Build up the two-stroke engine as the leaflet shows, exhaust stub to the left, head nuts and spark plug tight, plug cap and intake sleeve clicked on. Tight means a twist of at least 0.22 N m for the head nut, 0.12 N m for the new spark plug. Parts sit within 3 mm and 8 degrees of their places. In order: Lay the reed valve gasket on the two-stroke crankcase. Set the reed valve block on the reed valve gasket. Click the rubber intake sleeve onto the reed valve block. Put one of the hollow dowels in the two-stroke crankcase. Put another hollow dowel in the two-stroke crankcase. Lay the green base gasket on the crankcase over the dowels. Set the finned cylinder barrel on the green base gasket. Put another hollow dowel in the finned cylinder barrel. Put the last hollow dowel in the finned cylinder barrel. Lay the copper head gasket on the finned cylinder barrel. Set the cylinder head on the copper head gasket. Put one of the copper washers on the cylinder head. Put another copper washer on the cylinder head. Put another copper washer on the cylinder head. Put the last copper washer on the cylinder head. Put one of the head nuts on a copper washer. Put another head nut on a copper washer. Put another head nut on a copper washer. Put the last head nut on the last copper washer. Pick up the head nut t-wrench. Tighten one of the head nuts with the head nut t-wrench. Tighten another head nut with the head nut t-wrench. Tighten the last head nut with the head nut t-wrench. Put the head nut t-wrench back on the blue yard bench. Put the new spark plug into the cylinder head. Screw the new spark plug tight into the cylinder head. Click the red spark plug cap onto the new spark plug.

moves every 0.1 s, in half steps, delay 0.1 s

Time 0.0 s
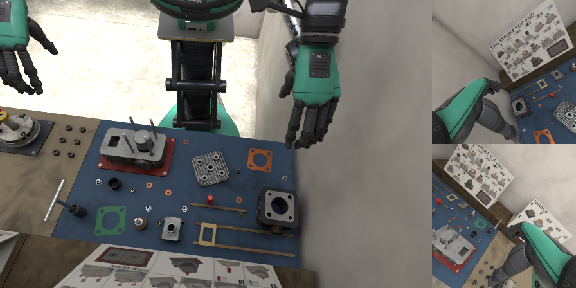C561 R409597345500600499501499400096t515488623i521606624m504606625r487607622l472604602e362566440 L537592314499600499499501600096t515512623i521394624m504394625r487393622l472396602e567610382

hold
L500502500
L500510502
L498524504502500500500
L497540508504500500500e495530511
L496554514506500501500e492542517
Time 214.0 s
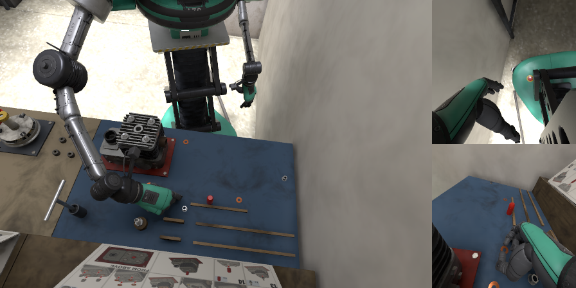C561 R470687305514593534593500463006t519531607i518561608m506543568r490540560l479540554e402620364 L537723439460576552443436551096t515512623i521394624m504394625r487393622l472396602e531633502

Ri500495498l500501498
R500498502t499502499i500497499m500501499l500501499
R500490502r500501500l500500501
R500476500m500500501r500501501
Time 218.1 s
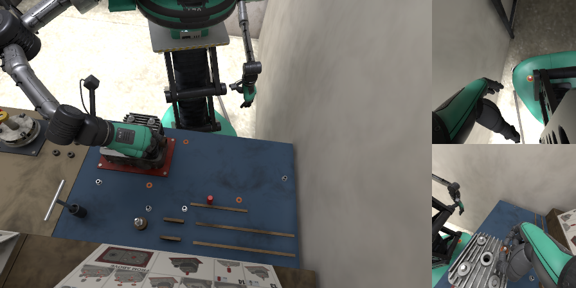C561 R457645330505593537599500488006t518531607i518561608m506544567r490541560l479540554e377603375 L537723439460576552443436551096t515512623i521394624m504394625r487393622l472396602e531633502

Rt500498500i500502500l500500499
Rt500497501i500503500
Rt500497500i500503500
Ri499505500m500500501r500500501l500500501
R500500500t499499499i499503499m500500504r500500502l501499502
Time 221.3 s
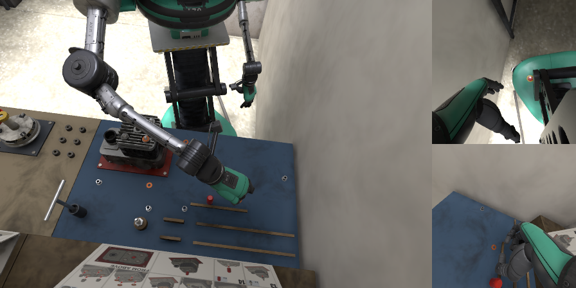C561 R523666300502600509594501465012t517528606i517567607m506544574r490540566l479539559e435611354 L537723439460576552443436551096t515512623i521394624m504394625r487393622l472396602e531633502

R519568490494504499500
R507556495
R500536500
R500516500
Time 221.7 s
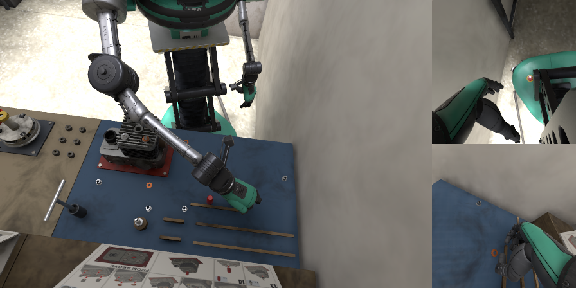C561 R527678298503600506593500463012t517528606i517567607m506544574r490540566l479539559e441615357 L537723439460576552443436551096t515512623i521394624m504394625r487393622l472396602e531633502

hold
hold
hold
hold
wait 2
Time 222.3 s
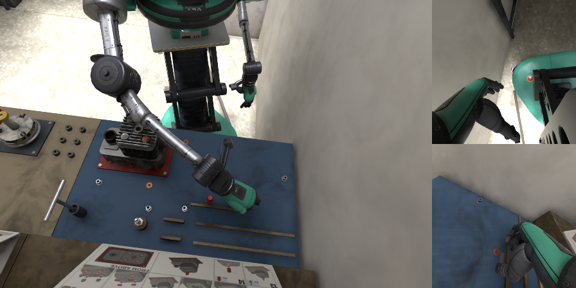C561 R527679298503600505593500463012t517528606i517567607m506544574r490540566l479539559e441616357 L537723439460576552443436551096t515512623i521394624m504394625r487393622l472396602e531633502

R500516504
R501532506500500502500
R501538504
R500532500
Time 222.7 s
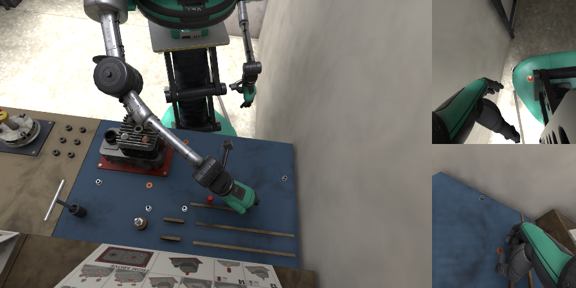C561 R527685298502600505593500463012t517528606i517567607m506544574r490540566l479539559e443617358 L537723439460576552443436551096t515512623i521394624m504394625r487393622l472396602e531633502

R500520502
hold
R500500500
hold
hold
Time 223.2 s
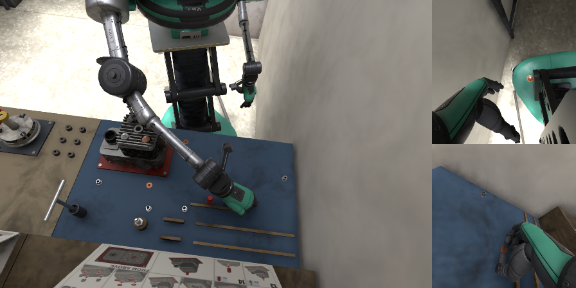C561 R527687299502600505593500463012t517528606i517566607m506544574r490540566l479539559e444618359 L537723439460576552443436551096t515512623i521394624m504394625r487393622l472396602e531633502

hold
R500500500
R500502500
R500504500
R500506500t500503500i500498500
Rt500505500i500496500
hold
